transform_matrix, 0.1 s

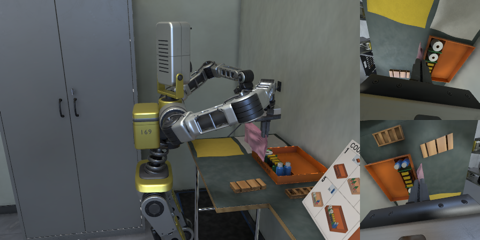R 428 -130 221, 6 9 -99, -100 -5 -7, 2. L 418 80 218, 7 -8 -99, 100 5 6, 2. Base. Camera -30 -1273 674, 8 95 -31, 100 -9 -1
right matrix: 0.059 -0.996 0.065 0.428 -0.994 -0.053 0.094 -0.130 -0.090 -0.070 -0.993 0.221; gripper: 0.002
left matrix: -0.045 0.997 0.068 0.418 0.995 0.050 -0.082 0.080 -0.085 0.064 -0.994 0.218; gripper: 0.002
base: 0.000 0.000 0.000

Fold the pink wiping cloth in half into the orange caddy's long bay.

right matrix: 0.064 -0.991 0.117 0.458 -0.995 -0.053 0.090 -0.130 -0.083 -0.123 -0.989 0.226; gripper: 0.000
left matrix: -0.041 0.993 0.112 0.449 0.995 0.050 -0.083 0.081 -0.088 0.108 -0.990 0.224; gripper: 0.000
